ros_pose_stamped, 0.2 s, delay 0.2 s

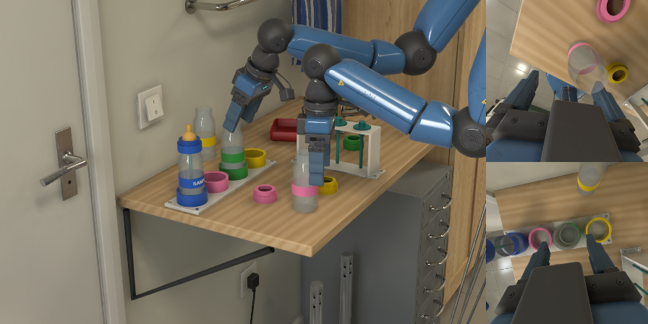R 647 -33 143, 40 -14 -91, -33 -94 0, 65. L 443 126 102, 0 0 -100, 0 -100 0, 94. Base. Camera 260 1647 731, 20 -91 -37, -98 -21 -2
right_pose: {position: {x: 0.6468, y: -0.0327, z: 0.1431}, orientation: {x: 0.962, y: -0.164, z: 0.215, w: 0.035}}
right_gripper: {position: 0.0646}
left_pose: {position: {x: 0.4435, y: 0.1262, z: 0.1015}, orientation: {x: 1.000, y: 0.000, z: 0.000, w: 0.000}}
left_gripper: {position: 0.0940}
base: {forward: 0.0000, left: 0.0000, turn_left: 0.000}

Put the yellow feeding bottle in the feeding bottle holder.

right_pose: {position: {x: 0.6657, y: -0.0820, z: 0.1744}, orientation: {x: 0.961, y: -0.112, z: 0.252, w: 0.028}}
right_gripper: {position: 0.0736}
left_pose: {position: {x: 0.4437, y: 0.1260, z: 0.1015}, orientation: {x: 1.000, y: 0.000, z: 0.000, w: 0.000}}
